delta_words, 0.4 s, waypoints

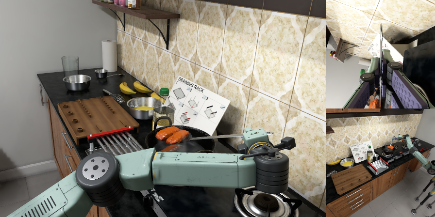R 257 399 776, 9 16 98, 31 93 -18, 1. Base. Camera 699, 1 39 92, 100 -4 0

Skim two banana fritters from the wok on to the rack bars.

R right 3 up 38 near 3 tipaway 2 tipleft 3 close 1
